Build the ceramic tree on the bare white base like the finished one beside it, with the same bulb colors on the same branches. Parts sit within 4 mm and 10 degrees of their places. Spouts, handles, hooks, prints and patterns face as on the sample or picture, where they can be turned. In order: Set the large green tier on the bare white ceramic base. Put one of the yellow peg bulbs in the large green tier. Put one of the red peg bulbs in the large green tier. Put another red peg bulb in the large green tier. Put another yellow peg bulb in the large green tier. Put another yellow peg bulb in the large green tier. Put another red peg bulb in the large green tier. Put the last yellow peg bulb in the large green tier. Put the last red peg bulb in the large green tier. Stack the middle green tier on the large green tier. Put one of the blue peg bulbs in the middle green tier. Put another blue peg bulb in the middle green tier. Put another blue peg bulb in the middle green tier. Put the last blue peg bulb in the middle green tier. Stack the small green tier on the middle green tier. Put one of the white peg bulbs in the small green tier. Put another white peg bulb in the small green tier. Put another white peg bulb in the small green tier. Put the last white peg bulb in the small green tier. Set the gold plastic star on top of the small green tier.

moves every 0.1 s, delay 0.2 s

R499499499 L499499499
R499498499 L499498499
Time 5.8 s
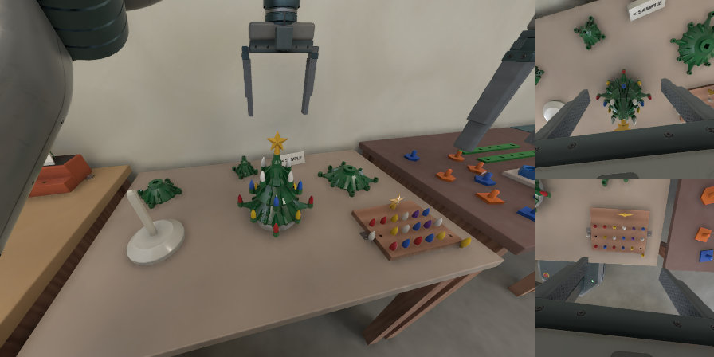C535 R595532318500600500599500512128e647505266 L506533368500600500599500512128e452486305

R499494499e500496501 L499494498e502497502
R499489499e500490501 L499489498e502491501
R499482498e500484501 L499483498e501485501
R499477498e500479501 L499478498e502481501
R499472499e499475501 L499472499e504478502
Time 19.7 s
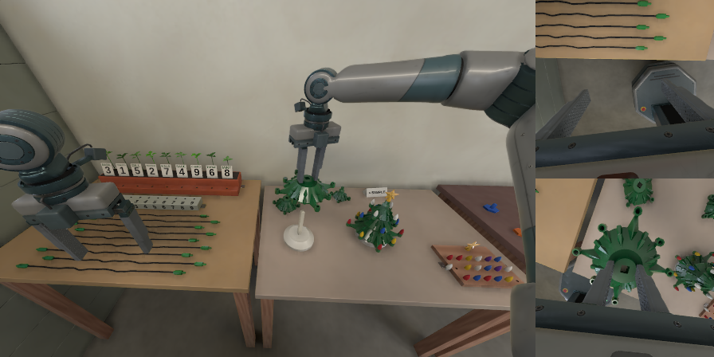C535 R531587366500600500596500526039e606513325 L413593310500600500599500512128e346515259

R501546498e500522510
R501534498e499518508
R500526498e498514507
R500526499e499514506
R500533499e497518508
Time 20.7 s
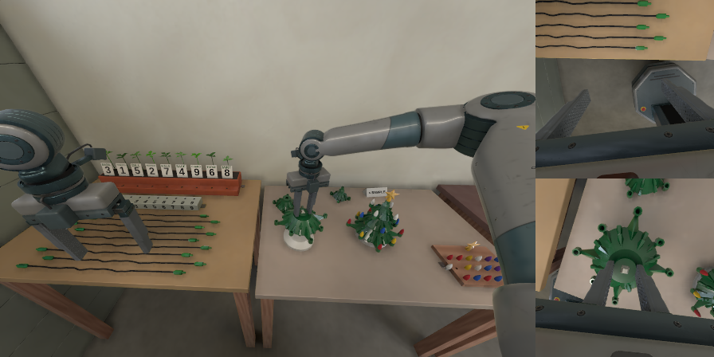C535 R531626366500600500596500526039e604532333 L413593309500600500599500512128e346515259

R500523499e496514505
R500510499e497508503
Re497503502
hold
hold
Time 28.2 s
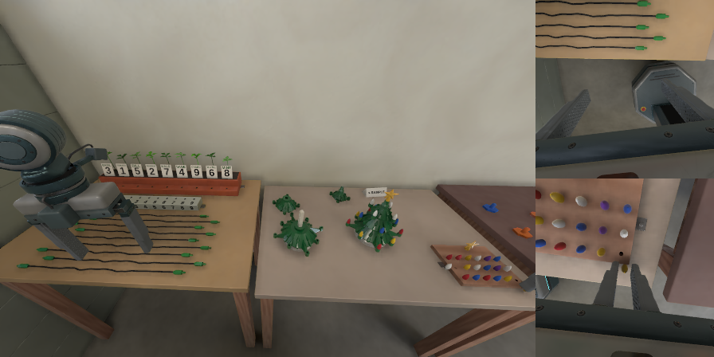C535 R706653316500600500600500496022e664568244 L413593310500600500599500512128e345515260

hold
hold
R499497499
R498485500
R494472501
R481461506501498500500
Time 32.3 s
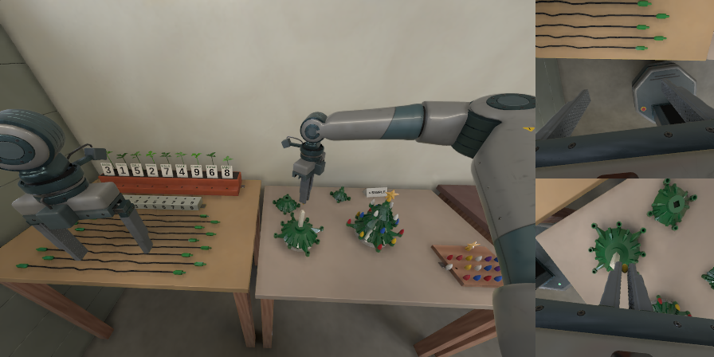C535 R528613373500600499561500580011e599531335 L413593310500600500599500512128e346515259

R477551507501498500500
R488542503
R496526501
hold
hold
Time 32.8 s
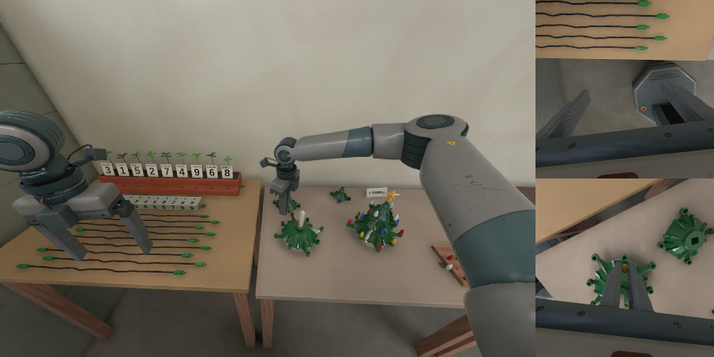C535 R515634377501600500557500582011e588543342 L414593309500600500599500512128e346515259

hold
hold
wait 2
R503499498
hold
hold
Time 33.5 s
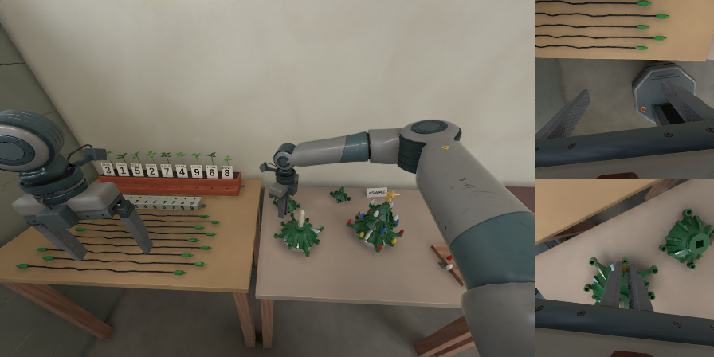C535 R515636377500600500557500582011e588543342 L413593309500600500599500512128e346515259

hold
hold
R501506499e497502501
R501513499
R501518499
R501518500
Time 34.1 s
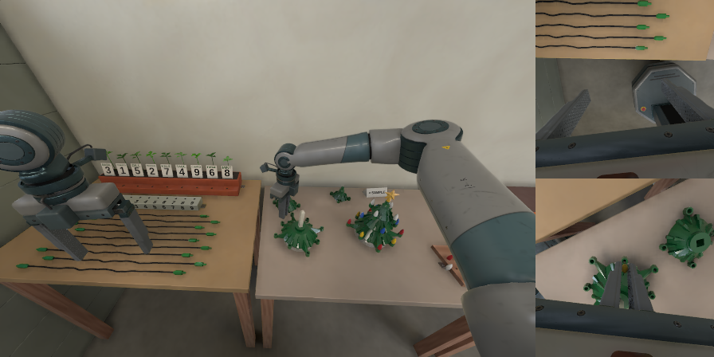C535 R515637377500600500557500582011e588543342 L413593309500600500599500512128e346515259

R501514499
R501510499
R501506499
hold
hold
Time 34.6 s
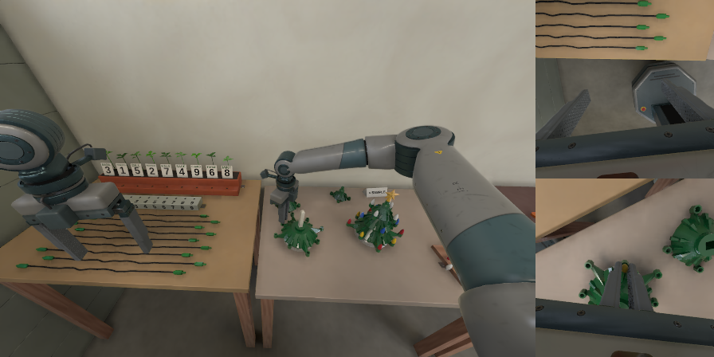C535 R515643377500600500557500582011e588547342 L413593309500600500599500512128e346515259

R501500499
hold
hold
R501499499500500500510
hold
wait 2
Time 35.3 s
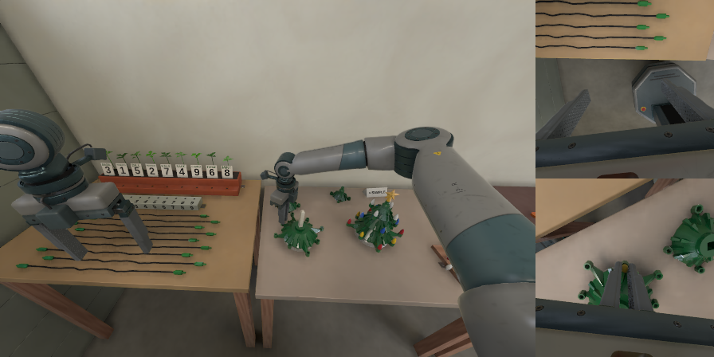C535 R515644377500600500557500582021e588547342 L413593309500600500599500512128e346515259

R500492500
R500478500
R502460499e504478496
R504443498e508468493
R512436494500501500500e515464489
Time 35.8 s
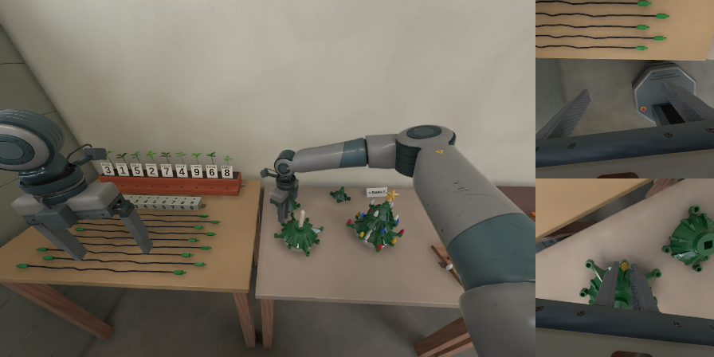C535 R515638377500600500557500582021e588544342 L413593309500600500599500512128e346515259

R524437489500503500500e527466484
R539448483500505500500e539472479
R552462478499507500500e550481474
R560478474499509500500e556490470
R565492472499511500500e558497467
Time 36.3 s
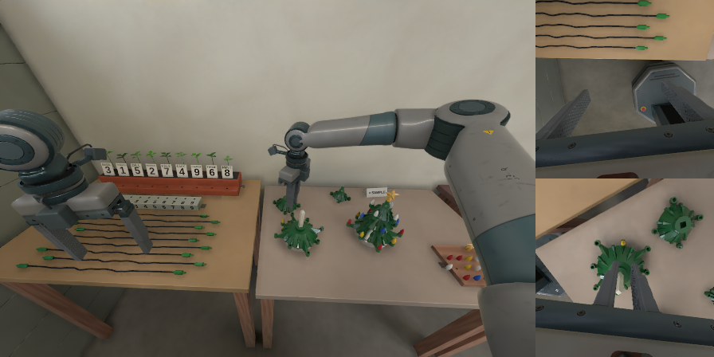C535 R526614373500600501561499579021e601531334 L414593310500600500599500512128e346515259

R566501472500512500500
R567506472499513500500
R567508473499514500500
R567509474499515499500
R568509475500515499500e548514455
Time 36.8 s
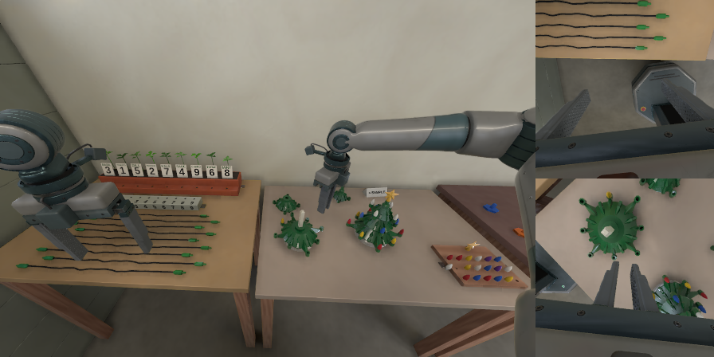C535 R554614361499600500574500567021e627532318 L413593310500600500599500512128e346515259

R568509477500516499500e546515452
R568508478500516500500e543518450
R569509480499517500500e540522449
R569509482499516500500e536521448
R570510483500516499500
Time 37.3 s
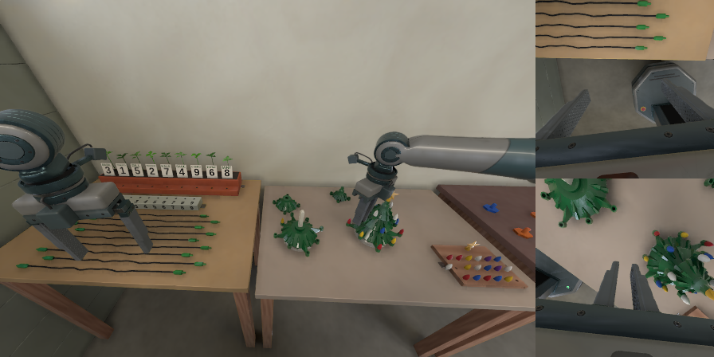C535 R583618352499600500588500548021e647540297 L413593310500600500599500512128e346515259

R570509485500516499500
R569508486500516499500
R570508487500516499500
R570509489500516499500
R571509490500515499500
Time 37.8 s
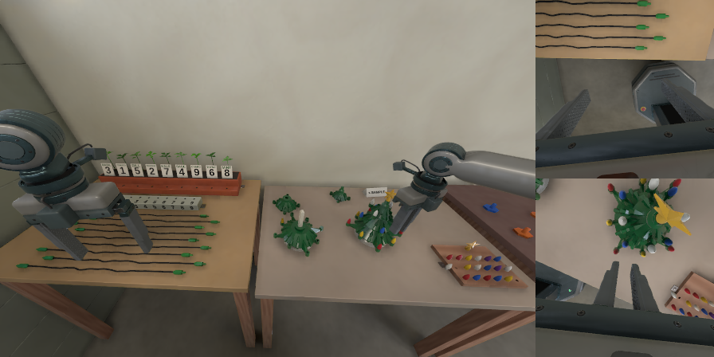C535 R612622346499600500597501526021e659550274 L413593310500600500599500512128e346515259

R570509492500514499500
R570511493500512499500
R569515494500511499500
R566522494500510499500
R562531494500509499500
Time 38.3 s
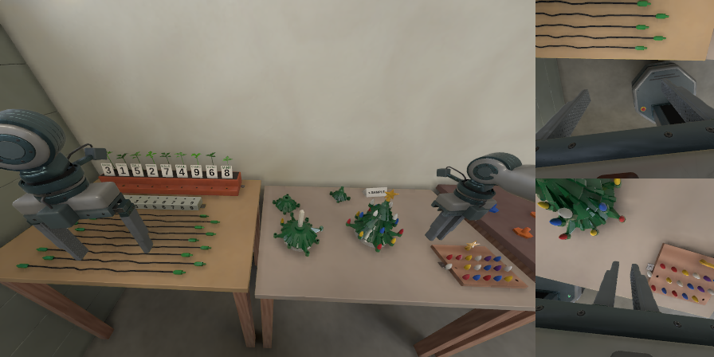C535 R642627343499600500600501506021e663558260 L413593310500600500599500512128e346515259

R551541495500507499500
R537550497
R521550498
R509542499501501499500
R502527499
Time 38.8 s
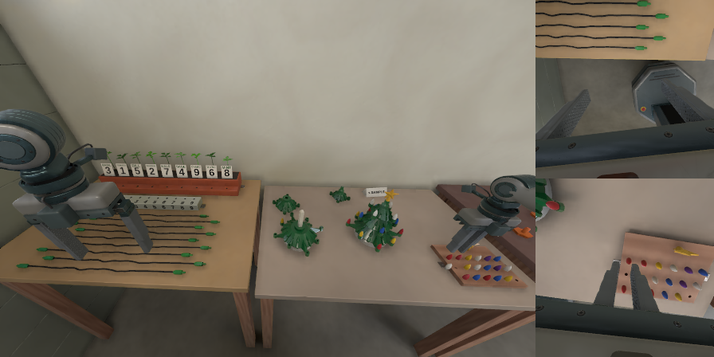C535 R663645341499600499600501496021e663560258 L413593310500600500599500512128e345515260

hold
hold
hold
hold
hold
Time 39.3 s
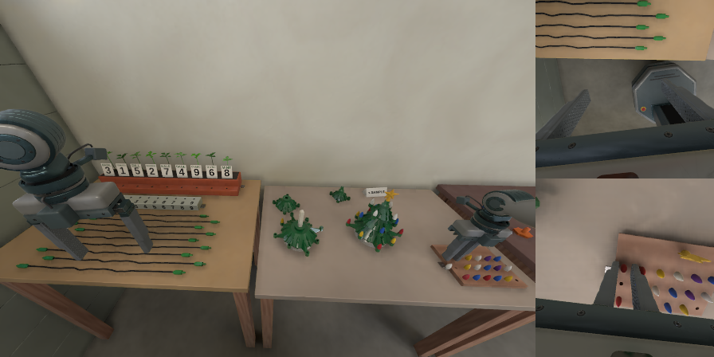C535 R663652341500600500600500496021e663560259 L413593310500600500599500512128e345515259

hold
R498498500
R497498500
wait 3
R500499499500500499489
hold
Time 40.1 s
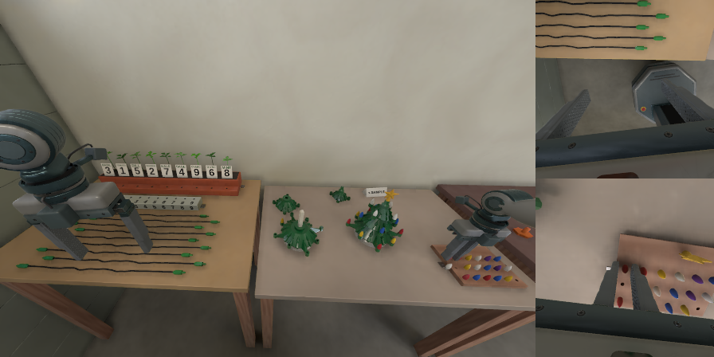C535 R663652341500600500600500496021e663560259 L413593310500600500599500512128e346515259

hold
R499499499500500500500
R499497499
R499487499
R497473499
R485461499500498500500
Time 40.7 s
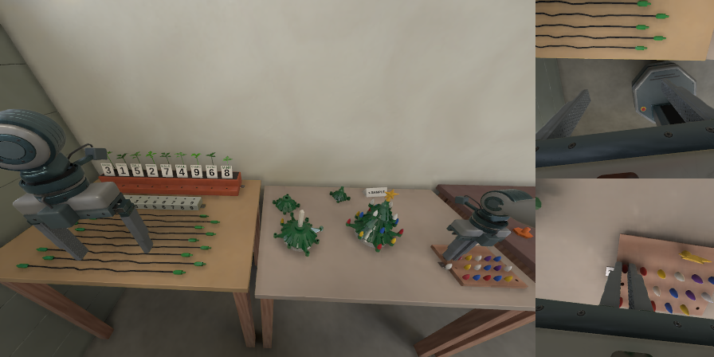C535 R663652341500600500600500496011e663560259 L413593310500600500599500512128e346515259

R469455498500497500500
R453459498500495500500
R443465498500494500500
R437474498499492500500
R434479498499491500500
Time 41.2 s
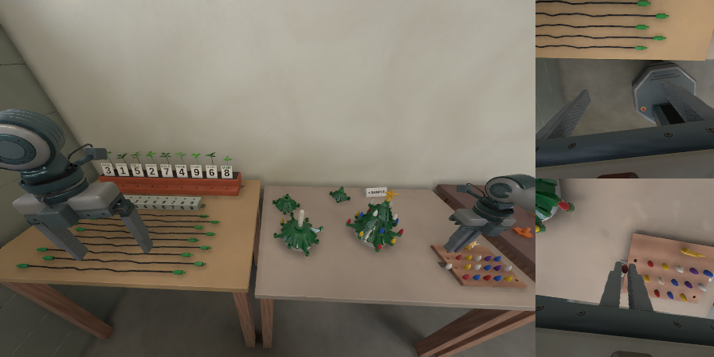C535 R652636341500600501600500499011e663559257 L413593310500600500599500512128e345515260

R432483498499490501500
R432485497500489501500
R431487497500488501500e493486530 Le500500501
R431489497500487501500
R430490497500487501500
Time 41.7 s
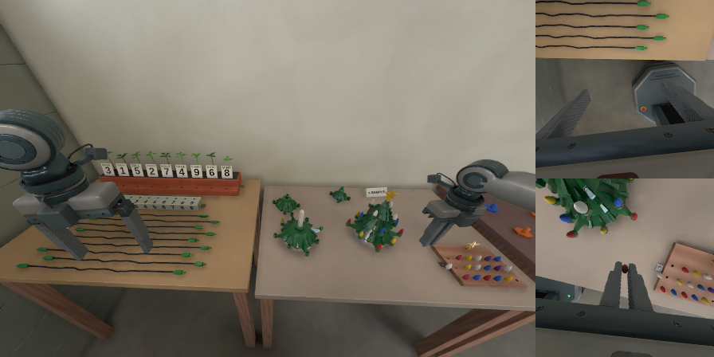C535 R625628340501600500599499513011e662556265 L413593310500600500599500512128e346515260

R430492497499487501500
R430493497499486501500
R430494498499486501500e477480551
R431494503500486501500e471478555
R432494507500486501500e466477557
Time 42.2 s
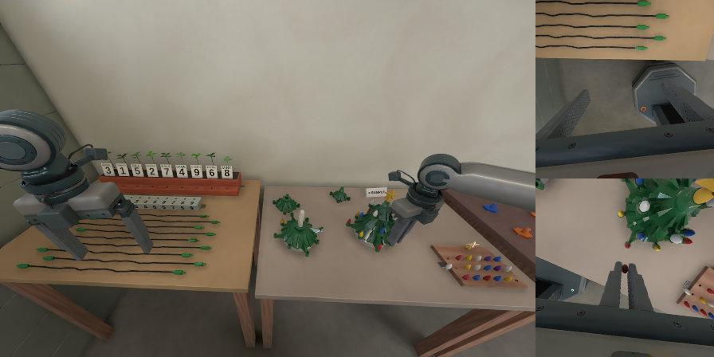C535 R596625340501600500595499532011e655549284 L413593310500600500599500512128e346515260

R432494513500486501500e460478559
R433494516500486501500
R433495518500486501500
R433496518500486501500
R434498518500487501500e445489551
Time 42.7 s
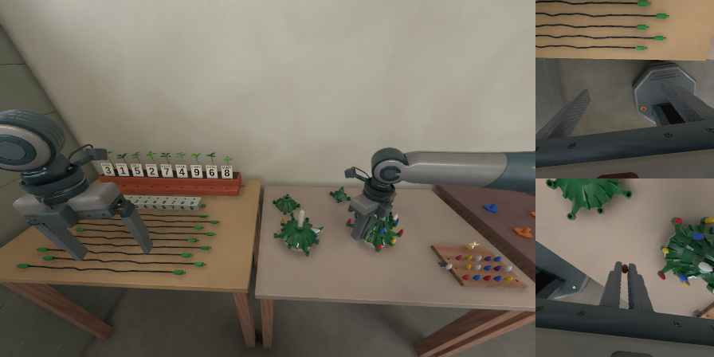C535 R567623344501600500586500551011e639539308 L413593310500600500599500512128e346515259

R434499518501488501500e443490547
R434500518501488501500
R434502518501489501500
R435505519500489501500
R435509519500490501500
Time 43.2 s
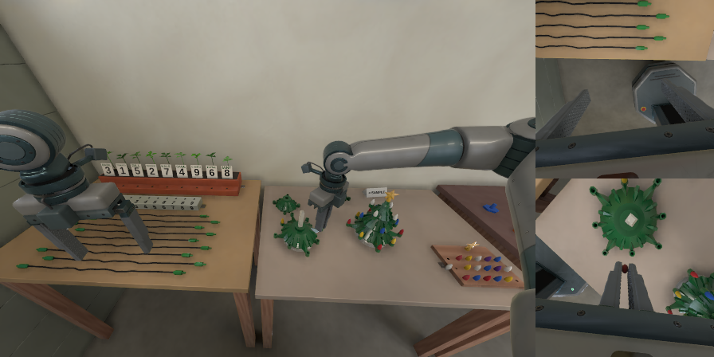C535 R539623353500600500575500566011e615536329 L413593310500600500599500512128e346515259

R438516518500492500500e438509530
R442523516501493500500e440514526
R456527512e453517519
R473529507501497501500e471519512
R488521503
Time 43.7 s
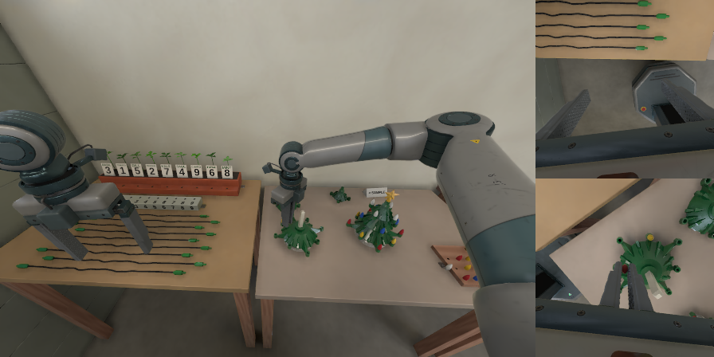C535 R512629361501600499565500576011e589540341 L413593310500600500599500512128e346515259

hold
hold
hold
hold
hold
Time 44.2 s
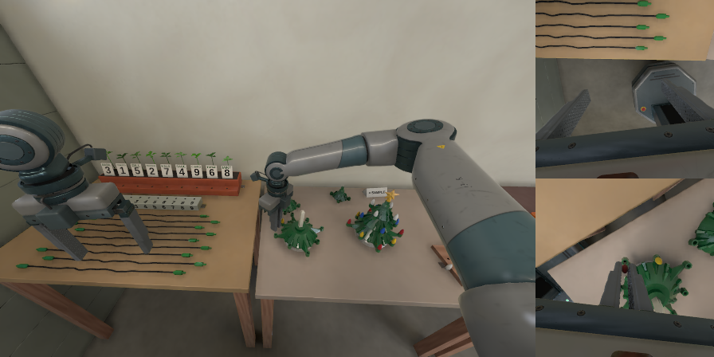C535 R507636362500600500564500577011e586543343 L413593309500600500599500512128e346515259

hold
R502499499
R503500499
R503500499
hold
hold
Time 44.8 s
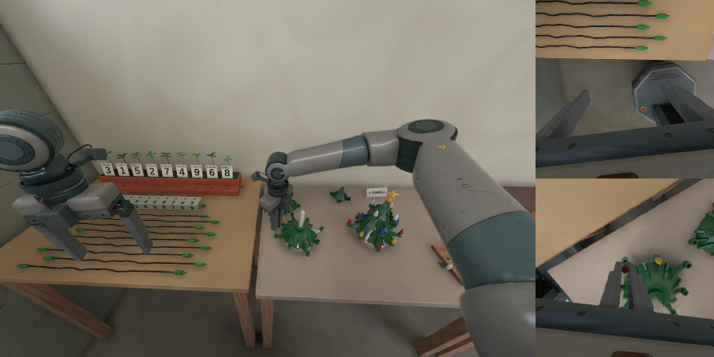C535 R508636362500600500564500577011e586543342 L413593310500600500599500512128e346515259

hold
R501505499
R501512499
R501517499
R501518499
R501514499
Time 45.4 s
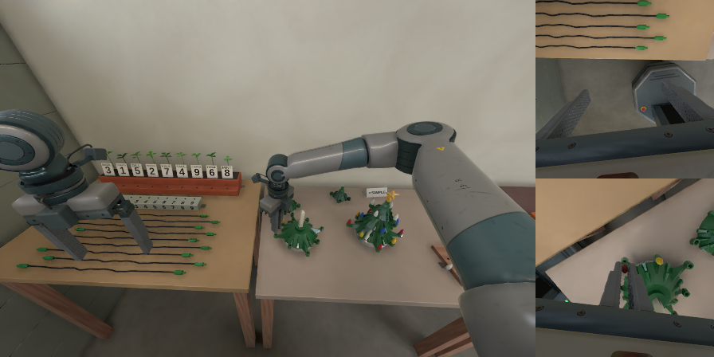C535 R508639362500600500564500577011e586546343 L413593310500600500599500512128e346515259

R501511499
R501507499
hold
hold
hold
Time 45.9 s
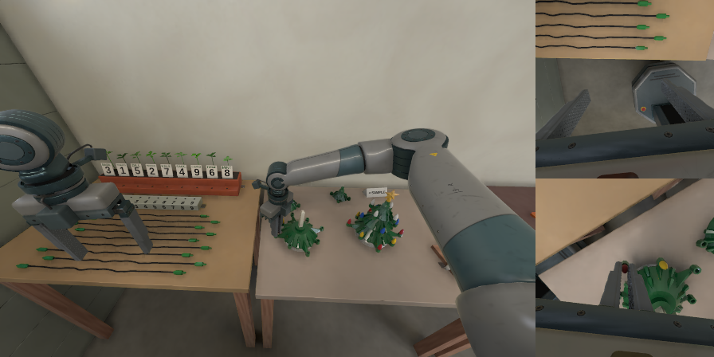C535 R508644362500600500564500577011e586549343 L413593310500600500599500512128e346515259

R501499499500500500510
hold
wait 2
R501497499
R501486499
R503474498
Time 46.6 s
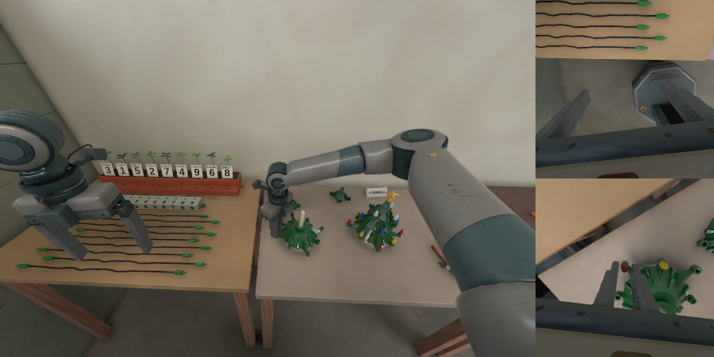C535 R508644362500600500564500577021e586549343 L413593310500600500599500512128e346515259

R513467492500501500500e513479494
R526469484500503500500
R541477475500505500500
R552486469500507500500
R559493468500508500500
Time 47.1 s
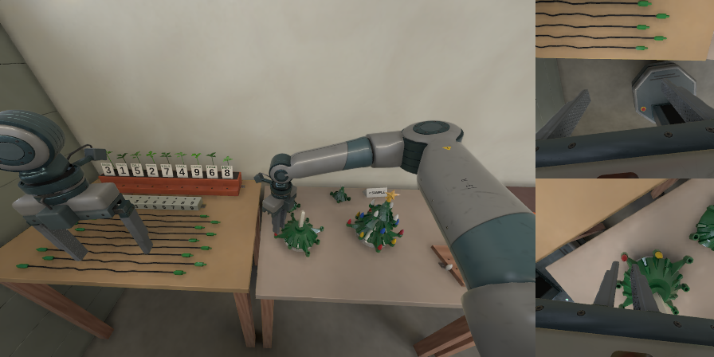C535 R513634359500600500566500575021e594541340 L414593309500600500599500512128e346515259

R562497469500509500500e560497469
R564498473500510500500
R565498475499511500500
R566498478499512499500
R567498480499512499500
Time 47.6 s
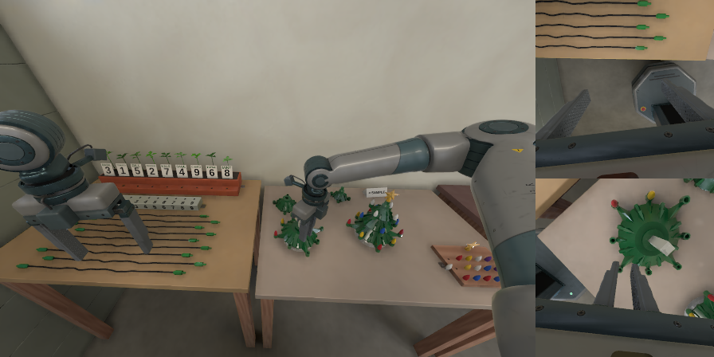C535 R538631346499600501575500566021e620540326 L413593310500600500599500512128e346515259

R568499482499513499500e554507449
R568498484500513500500e552509444
R568498485500514499500e548510442
R567498485500514499500e544514440
R567498486500514499500e540517438
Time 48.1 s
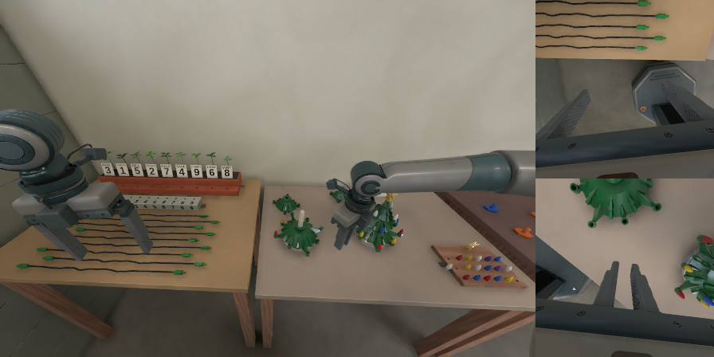C535 R566631339499600500586500551021e644544302 L413593310500600500599500512128e346515259

R568498487500514499500e535519437
R568498488500514499500e530520438
R568499488499514499500e526521439
R568498488500513499500
R568498488500513499500
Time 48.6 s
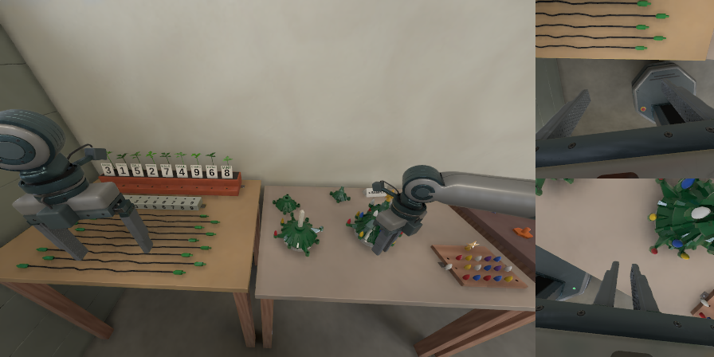C535 R595630334500600500595500533021e659552275 L413593310500600500599500512128e346515259

R568498489500513499500
R568499490500513499500
R568501490500512499500
R568503490500511499500e503517463
R568507490500510499500e501517470
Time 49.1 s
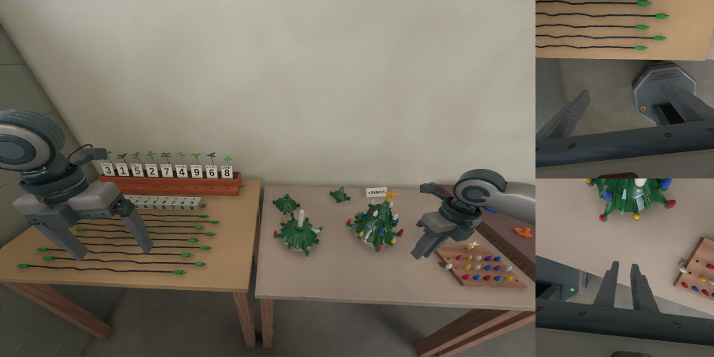C535 R624630329499600500599501514021e664561252 L413593310500600500599500512128e346515260

R567510490500509499500
R564518490500508499500
R559526491500507499500
R546536493500505499500
R532543495500503499500e500502498
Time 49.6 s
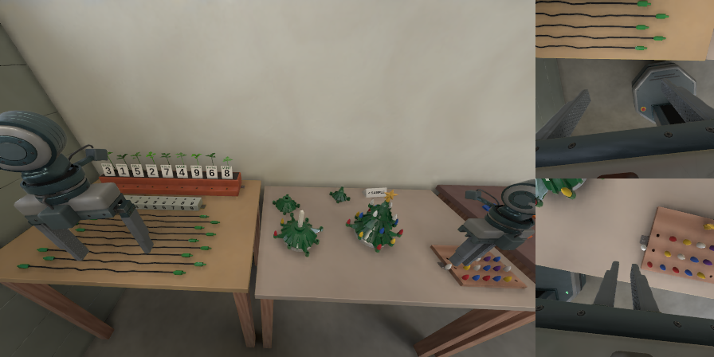C535 R652636325499600500600501500021e664567240 L413593310500600500599500512128e345516260

R517540497e500502503
R507531499
R501517499
R499507499
hold
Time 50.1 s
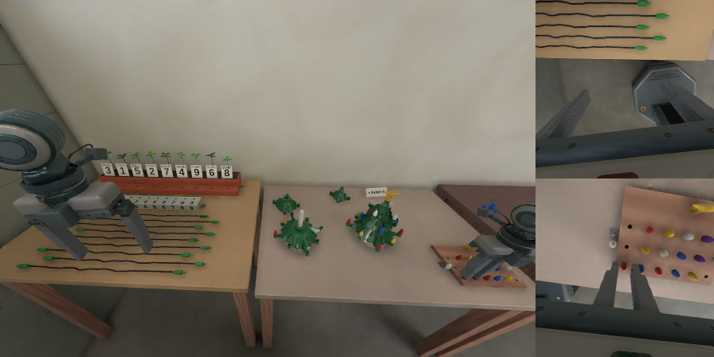C535 R663651324499600499600501496021e664567241 L413593310500600500599500512128e345515260

hold
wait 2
R498499499
hold
R498498500
hold
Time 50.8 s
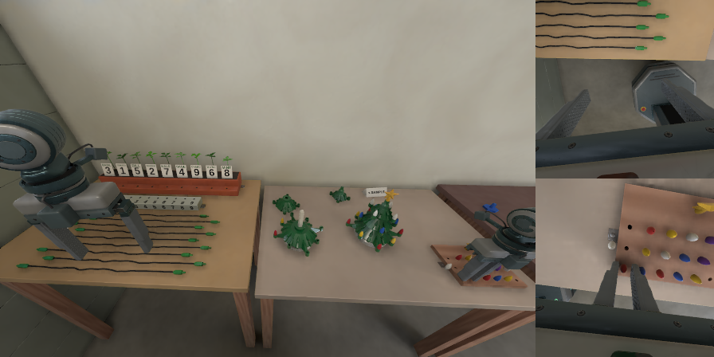C535 R663652324500600500600500496021e664567241 L413593310500600500599500512128e345515260

R499498500
hold
hold
R499499499500500500489
hold
hold
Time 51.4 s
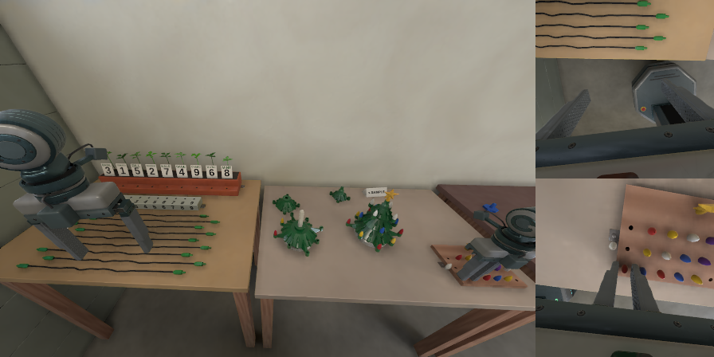C535 R662652324500600500600500496021e664567241 L413593310500600500599500512128e346515260

hold
R499493499
R498481499
R490469502
R475462506
R459462511
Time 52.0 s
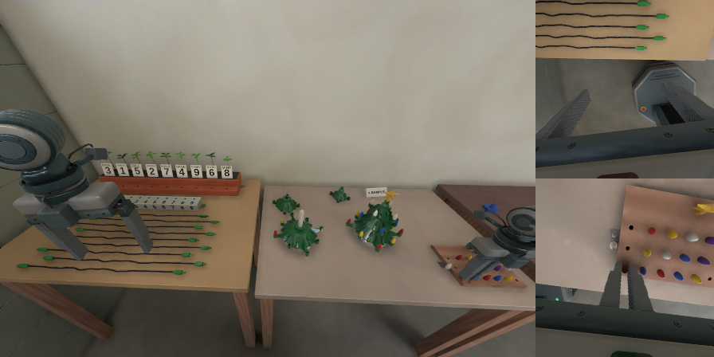C535 R662649324500600500600500496012e664567240 L413593310500600500599500512128e345515260

R447466515
R440472517
R437476518500500500500
R436478518
R435479518
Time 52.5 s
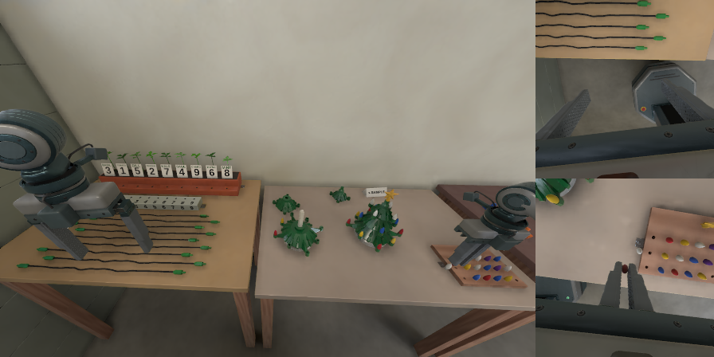C535 R643635330500600500600500496011e664562249 L413593310500600500599500512128e346515260

R435481518
R435483518e488479550
R434483518e485475553
R434484518e482472555
R434485519
